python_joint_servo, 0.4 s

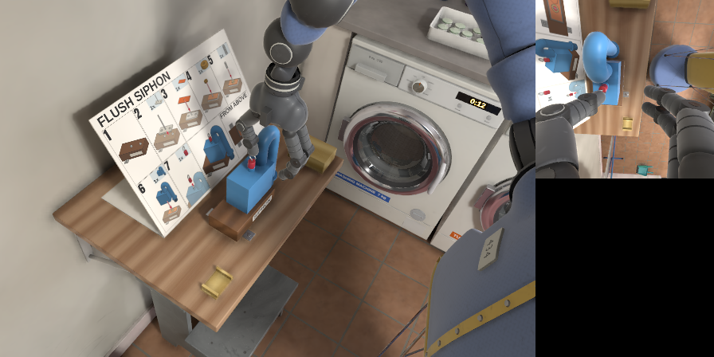R joints 134 43 -117 136 -71 23 14, 540 -202 194, 2 -1 -100, -96 27 -2, 61, tips 0 -43 176, 15 40 178, -15 41 178. Torso joints 647. Camera 407 398 828, 14 -64 -75, -95 -31 8
arm.servo_j([2.332, 0.752, -2.050, 2.369, -1.243, 0.405, 0.253])
arm.gripper.move(0.061)
arm.move_thumb(0.000, -0.043, 0.176)
arm.move_index(0.015, 0.040, 0.178)
arm.move_middle(-0.015, 0.041, 0.178)
torso.move(0.647)

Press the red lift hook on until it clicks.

arm.servo_j([2.311, 0.753, -2.057, 2.364, -1.237, 0.404, 0.246])
arm.gripper.move(0.058)
arm.move_thumb(0.000, -0.041, 0.177)
arm.move_middle(-0.015, 0.040, 0.178)
